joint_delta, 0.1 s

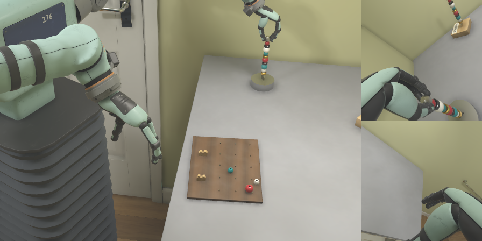R joints 100 66 -80 118 -136 89 -129, 482 -144 309, 0 0 -100, 100 0 0, 81, tips 13 -10 103, 18 89 104, 3 90 105. L joints -7 88 6 90 81 -71 68, 403 642 182, -1 0 -100, -73 -68 1, 11, tips 13 -28 104, 20 -51 105, 4 -52 105. Torso joints 321. Base. Camera 924 -671 875, -44 67 -60, 84 55 0

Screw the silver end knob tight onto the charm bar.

R505501502498504503496500 L485450579428664558055489t500491497i499505499m500503499 T496 B500500500
